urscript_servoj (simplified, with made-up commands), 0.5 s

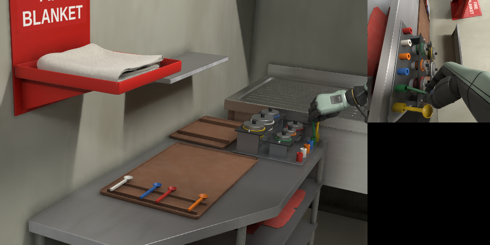R joints 7 33 84 57 -87 -113, 764 105 106, 69 27 -67, -25 96 13, 0, tips 20 46 149, 22 68 150, 8 54 76, -13 52 68. Torso joints 545. Base. Camera -1286 713 716, 95 -5 -30, -3 -100 5
servoj([0.1267, 0.5733, 1.4667, 0.9932, -1.5111, -1.9639])
rq_move(255)
set_thumb([0.020, 0.046, 0.149])
set_index([0.022, 0.068, 0.150])
set_middle([0.008, 0.054, 0.076])
set_ring([-0.013, 0.052, 0.068])
set_torso([0.545])
set_base([0.000, 0.000, 0.0000])

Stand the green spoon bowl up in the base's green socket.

servoj([0.1234, 0.5824, 1.4339, 0.9947, -1.4942, -1.9805])
set_thumb([0.021, 0.053, 0.147])
set_index([0.023, 0.061, 0.148])
set_base([0.000, 0.000, -0.0004])
